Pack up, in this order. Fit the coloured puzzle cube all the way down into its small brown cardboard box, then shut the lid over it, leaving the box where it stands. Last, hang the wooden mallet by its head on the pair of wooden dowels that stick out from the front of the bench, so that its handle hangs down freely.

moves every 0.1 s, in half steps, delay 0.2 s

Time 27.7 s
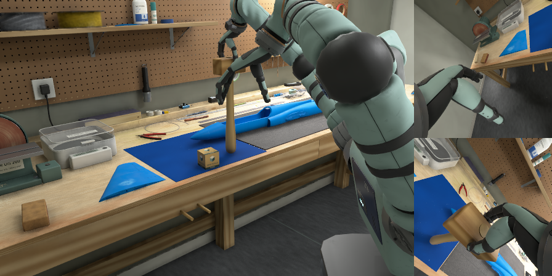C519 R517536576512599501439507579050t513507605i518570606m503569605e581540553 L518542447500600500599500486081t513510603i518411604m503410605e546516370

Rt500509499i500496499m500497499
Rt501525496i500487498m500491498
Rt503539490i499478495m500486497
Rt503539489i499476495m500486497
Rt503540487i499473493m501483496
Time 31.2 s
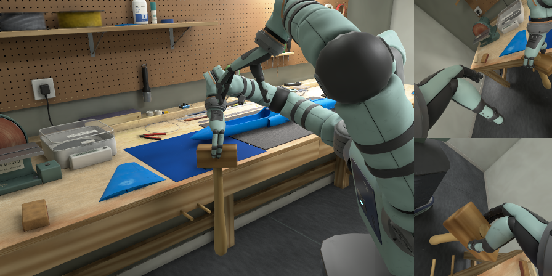C519 R501595492490599506506507400045t513510605i517568605m504568605e557571554 L518542447500600500599500486081t513510603i518411604m503410605e547515370

R475598512502446500500
R479586512502452502500
R485568513502462502500
R489548512502472500500
R494530509500480500500
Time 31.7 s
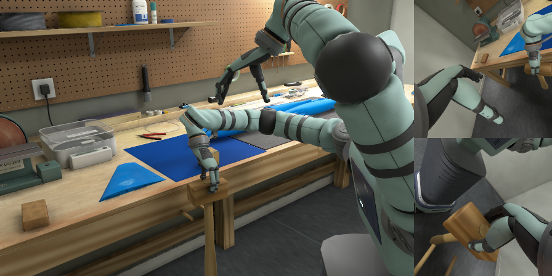C519 R494621496488599500552506415045t513510605i517568605m504568605e548587548 L518542447500600500599500486081t513510603i518411604m503410605e547515370

R499516504500488502500
Rt501539487i501473493
R502494498502500500500
hold
Rt503539487i498474493m499483495
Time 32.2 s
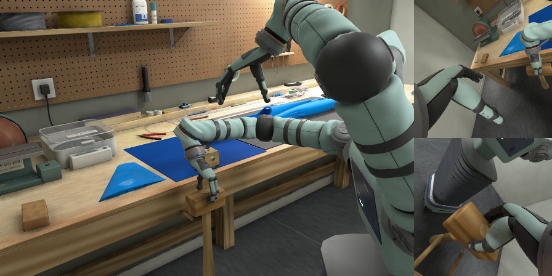C519 R493627497488599499560506420045t512510604i519568605m504568605e547589546 L518542447500600500599500486081t513510603i518411604m503410605e547515370

R497500504
R489510512
R482514521502500500500t506540488i499475494
R478510528
R481508527
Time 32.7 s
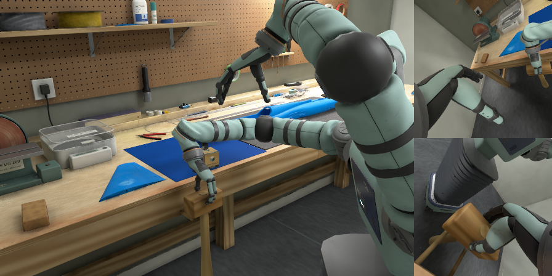C519 R491630500488599499560507420045t511510604i518567605m503568605e546591545 L518542447500600500599500486081t513510603i518411604m503410605e547515370

R486510522
R491512513
R499510504
R502504498
hold
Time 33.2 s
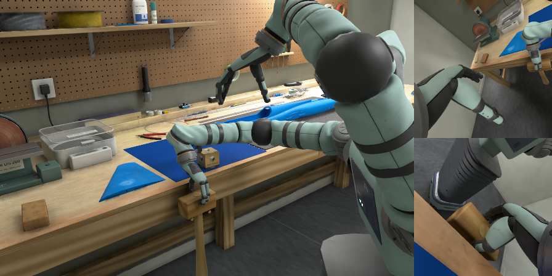C519 R487634506488599500560507420045t512509605i519567605m503568605e545593543 L518542447500600500599500486081t513510603i518411604m503410605e547515370

hold
Rt505539488i498476494m500485496
R502498498t502520497i499488498m500492498
Rt499500500i501500500m500500501
Rt499499500i501501500m500501500
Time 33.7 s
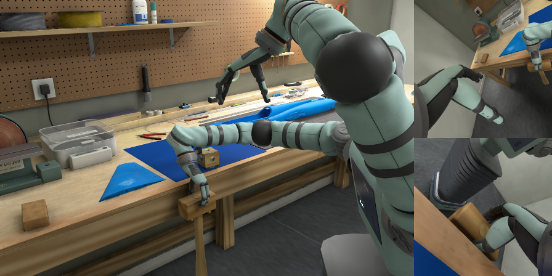C519 R487635506488599500560507420046t513509605i518568605m503568605e545593543 L518542447500600500599500486081t513510603i518411604m503410605e547515370

Rt499499500i501502500m500502500
R502496498t500499500i500502500m500502500
Rt500498500i500503500m500503500
Rt500492499i500508500m500508500
Rt500495500i499507500m500507500
Rt500498500i499503500m500504500
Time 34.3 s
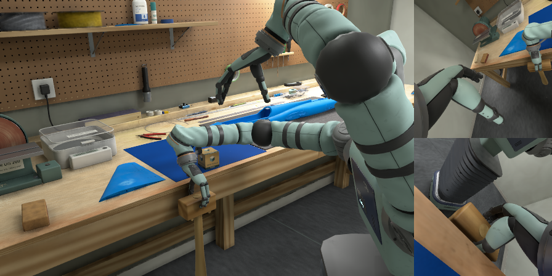C519 R487635506488599500560507420053t512505605i519571605m503572605e545593543 L518542447500600500599500486081t513510603i518411604m503410605e547515370

Rt500501500i499499500m500499500
R502488498
R502474498
R503460496
R501450494
